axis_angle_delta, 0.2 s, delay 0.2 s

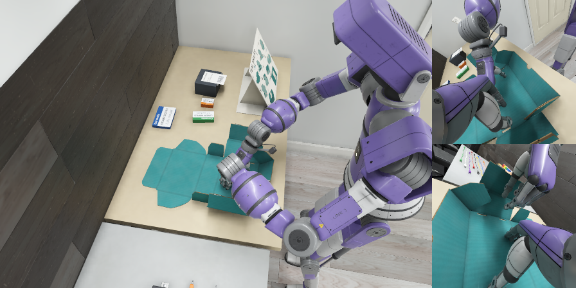R 416 -39 15, 3 2 -100, 63 78 3, 96, tips 15 -11 123, 21 106 124, 4 106 126, -12 107 122. L 416 68 93, 2 22 -98, 5 97 22, 13, tips 15 -27 124, 15 -67 126, 6 -44 72, -10 -40 66. Base. Camera 389 756 1147, 9 -65 -76, -99 -16 1

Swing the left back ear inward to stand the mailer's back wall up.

right position: -0.4 -0.3 -1.2; rotation: -0.61 0.78 -0.11 2.0; gripper: 8.7; thumb: 0.1 0.3 0.0; index: 0.0 0.1 0.0; middle: 0.0 -1.0 0.2; ring: 0.0 0.0 0.0
left position: 7.6 -0.2 2.1; rotation: -0.01 0.00 1.00 4.8; gripper: 1.4; thumb: 0.0 0.0 0.0; index: 0.0 -0.1 0.0; middle: 0.0 0.0 0.1; ring: 0.0 0.0 0.0
base: 0.0 0.0 0.0
